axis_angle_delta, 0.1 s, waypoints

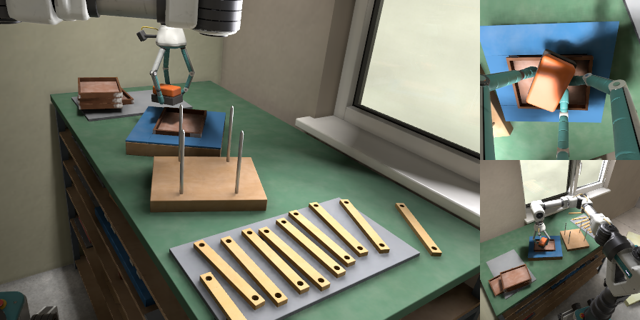R 349 -522 915, -5 -3 -100, 74 -67 -2, 36, tips 0 -46 198, 13 10 196, -5 11 196. Base. Camera -809 -496 1290, 88 -18 -44, -16 -98 8

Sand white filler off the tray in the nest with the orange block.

position: -1.1 -6.8 0.0; rotation: -0.01 -0.05 -1.00 1.8; gripper: 2.2; thumb: 0.0 4.2 -1.1; index: -0.4 -2.3 -0.6; middle: -0.4 -2.8 -0.5
base: 0.0 0.0 0.0
